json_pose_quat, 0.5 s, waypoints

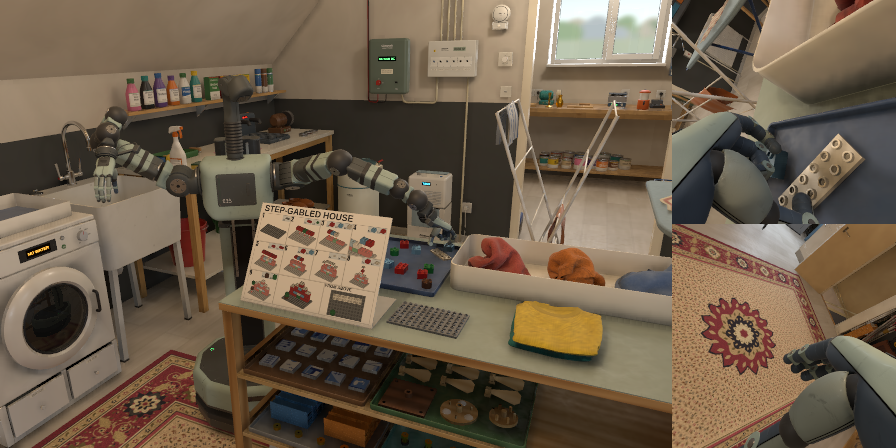R 435 -355 291, 0 0 -100, 100 0 0, 81, tips 13 -10 103, 18 89 104, 3 90 105, -11 90 102. L 406 719 40, -2 -1 -100, 23 -97 0, 29, tips 13 -11 91, 13 -67 92, 5 -37 62, -9 -34 56. Base. Camera 2085 174 701, -94 10 -31, 11 99 -2
{"right": {"position": [0.435, -0.355, 0.291], "rotation": [0.000, 0.707, 0.707, -0.001], "gripper": 0.081, "thumb": [0.013, -0.010, 0.103], "index": [0.018, 0.089, 0.104], "middle": [0.003, 0.090, 0.105], "ring": [-0.011, 0.090, 0.102]}, "left": {"position": [0.406, 0.719, 0.040], "rotation": [0.003, 0.993, 0.114, -0.009], "gripper": 0.029, "thumb": [0.013, -0.011, 0.091], "index": [0.013, -0.067, 0.092], "middle": [0.005, -0.037, 0.062], "ring": [-0.009, -0.034, 0.056]}, "base": [0.000, 0.000, 0.000]}

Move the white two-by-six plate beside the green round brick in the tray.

{"left": {"position": [0.405, 0.716, 0.001], "rotation": [0.001, 0.994, 0.109, -0.007], "thumb": [0.013, -0.010, 0.090]}}
